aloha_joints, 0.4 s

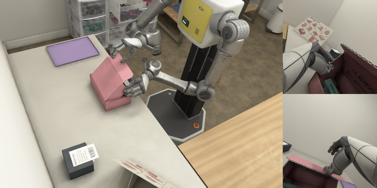R joints 31 20 -62 123 -41 -91 75, 567 -25 238, 70 5 -71, 71 -12 69, 53, tips 13 17 134, 24 86 136, 6 85 135, -11 86 132. L joints 6 8 -46 99 -69 -77 151, 582 103 115, 93 -17 -33, -23 -96 -15, 0, tips 17 -42 134, 25 -57 135, 6 -55 135, -11 -49 130. Torso joints 767. Base. Camera 1047 842 1095, -41 -52 -75, -86 50 11
[0.101, 0.136, -0.799, 1.729, -1.201, -1.338, 2.642, 0.00, 0.017, -0.042, 0.134, 0.025, -0.057, 0.135, 0.006, -0.055, 0.135, -0.011, -0.049, 0.130, 0.533, 0.351, -1.090, 2.147, -0.724, -1.582, 1.304, 0.51, 0.013, 0.017, 0.134, 0.024, 0.086, 0.136, 0.006, 0.085, 0.135, -0.011, 0.086, 0.132, 0.767, 0.000, 0.000, 0.000]

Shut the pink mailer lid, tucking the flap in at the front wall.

[0.101, 0.138, -0.800, 1.728, -1.201, -1.337, 2.642, 0.00, 0.015, -0.067, 0.123, 0.021, -0.041, 0.127, 0.006, -0.048, 0.131, -0.011, -0.050, 0.130, 0.507, 0.338, -1.052, 2.147, -0.573, -1.603, 1.270, 0.52, 0.013, 0.015, 0.133, 0.024, 0.086, 0.136, 0.006, 0.085, 0.135, -0.011, 0.086, 0.132, 0.767, 0.000, 0.000, 0.000]
